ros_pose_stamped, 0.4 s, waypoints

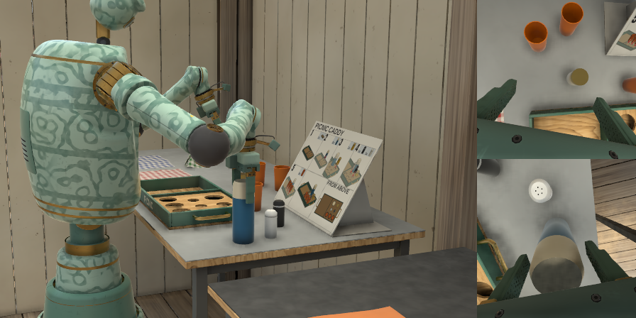R 372 -273 129, 0 0 -100, 2 -100 0, 80. L 519 286 212, 41 -11 -91, -25 -97 0, 110. Base. Camera -282 -1869 556, 37 91 -19, 93 -37 0
right_pose: {position: {x: 0.3724, y: -0.2734, z: 0.1291}, orientation: {x: -1.000, y: -0.008, z: -0.001, w: 0.000}}
right_gripper: {position: 0.0796}
left_pose: {position: {x: 0.5193, y: 0.2857, z: 0.2115}, orientation: {x: 0.968, y: -0.124, z: 0.214, w: 0.028}}
left_gripper: {position: 0.1100}
base: {forward: 0.0000, left: 0.0000, turn_left: 0.000}

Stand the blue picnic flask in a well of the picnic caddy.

right_pose: {position: {x: 0.3724, y: -0.2734, z: 0.1127}, orientation: {x: -1.000, y: -0.009, z: -0.003, w: 0.004}}
left_pose: {position: {x: 0.5193, y: 0.2856, z: 0.2113}, orientation: {x: 0.968, y: -0.124, z: 0.214, w: 0.028}}
base: {forward: 0.0000, left: -0.0001, turn_left: 0.000}
